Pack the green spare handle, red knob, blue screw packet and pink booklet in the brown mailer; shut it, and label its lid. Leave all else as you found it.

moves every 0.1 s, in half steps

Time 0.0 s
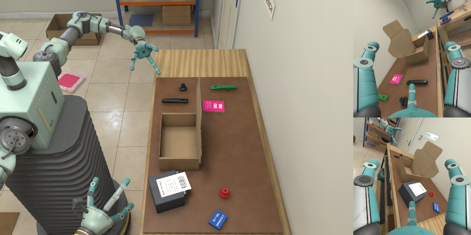C548 R454713364539507592592500461142t500418647i571541647m429541647e363690303 L466718533535507407406504465142t500582647i571459647m429459647e377698593

R498498500 L498498500
B504500500
B515499499
B529497498
B540496496
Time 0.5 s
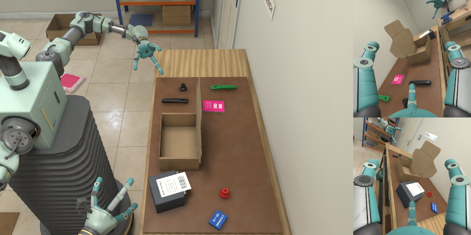C548 R459712363540507591592500460142t500418647i571541647m429541647e368690303 L472717532535507407406505465142t500582647i571459647m429459647e383698593

B545496496
B544496496
B536497498
B522498499
hold
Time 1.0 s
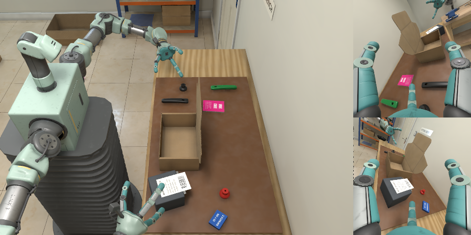C548 R479713361540507591591501460142t500418647i571541647m429541647e385689301 L494719529534507406406503466142t500582647i571459647m429459647e403698591

hold
hold
hold
hold
hold
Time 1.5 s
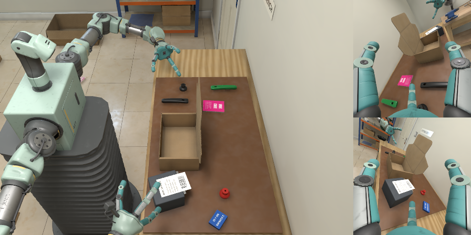C548 R477713361540507591591501459142t500418647i571541647m429541647e385690301 L492718529534507406406504466142t500582647i571459647m429459647e403698591

hold
hold
hold
hold
hold
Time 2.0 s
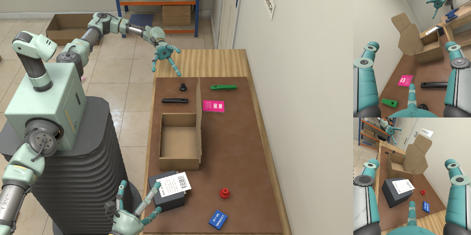C548 R477712361540507591591500459142t500418647i571541647m429541647e385689301 L491718529534507406406504466142t500582647i571459647m429459647e403698591

hold
R504502502494496494500t500503500i497498500m503499500 L510504496508504496500t500497500i497502500m503502500
R506506504488490488500t500512500i490494500m510494500 L522508490516508492500t500488500i490506500m510506500
R510512508480484480500i490494500m510494500 L536514484528514486500t500488500i490506500m510506500
R514516508476480474500t500510499i491495499m509495499 L548520480536518482500t500490500i490505500m510505500
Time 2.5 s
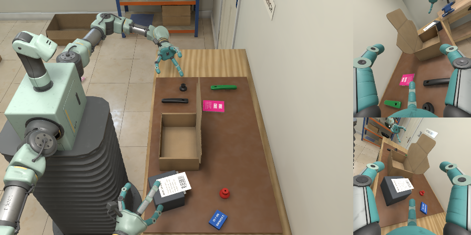C548 R478714361537510592593493464127t500428647i562536647m438536647e388692301 L495719528531513406405510470128t500572647i562464647m438464647e408698590

R514518508476482476500t500507499i491495499m509495499 L552524478540520480500t500494500i497502500m503502500
R512514506480484480500t500506500i490495500m510494500 L554526478542520480500t500499500
R510512506480486480500t500505500i489494500m510494500 L550526480542520480500t500502501i495503501m505503501
R512512508478484478500t500506500i489494500m511494500 L546526482542520480500t500502500i498501500m502501500
R516516510474482474500t500507500i490494500m510494500 L546526482542520478500
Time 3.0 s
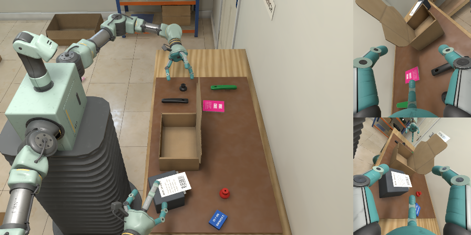C548 R481718363527521594594471480096t500439646i546527646m454527647e394697301 L507727524520539410405531493117t500569647i556468647m444468647e423697585

R520520512472478472500t500508500i491495500m509495500 L546526480542520478500t500494500i495503500m505503500
R526522514470478470500t500509500i496497500m504497500 L548526480542520480500t500498500i499500500m501500500
R532524516470476470500t500509500i497498500m503498500 L546526480542520480500t500495500i494503500m506503500
R536524518470478468500t500509500m502499500 L546526480542520480500t500500499i503498499m497498499
R540524518470478468500t500499500i496498500m505498500 L544524480540520480500t500501499
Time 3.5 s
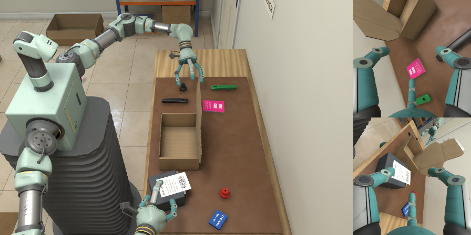C548 R488724366518536592586450503077t500452646i540523647m460523647e405704303 L517733520515562423412544518110t500564647i554469647m446469647e437693577

R542524520470478468500t500502500i492495499m508495499 L544524480540522480500
R546526520470478470500i499499500m501499500 L546526482542520480500t500501500i502499500m498499500
R548526522470478470500t500507499i496498499m504498499 L546526482542520478500
R550526522470478470500t500503500i504502500m496502500 L546526482542520478500
R552524522470478470500 L544526482542520478500
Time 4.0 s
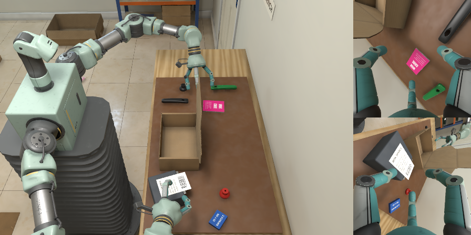C548 R498730370513551585571435528069t500455646i536521646m464521646e419709308 L527740516515580441423547544116t500566647i557467647m443467647e448688568

R552524524470478470500m496502501 L544524482542520480500
R554522524470478470500 L544524482542520480500
R554522524468478468500 L542524480542520480500
R554522524468478468500 L542524482542520478500
R552520524468478470500 L540526482540520478500e542482444
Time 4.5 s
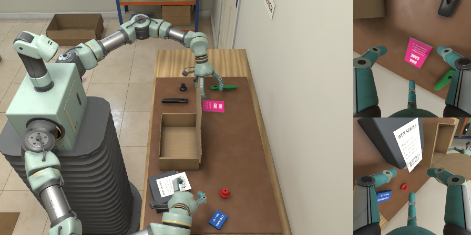C548 R510736374513566574549431553074t500455646i539522646m461522647e432709315 L537746513521591465438540568116t500566647i557467647m443467647e457684558

R550520524470478470500 L540528482540522480500
R550518524470478470500 L542528482540522480500
R550518522470478468500 L544528482542520480500
R550518522468478470500 L544530482542520480500
R548518522468476470500 L540528484536518482500
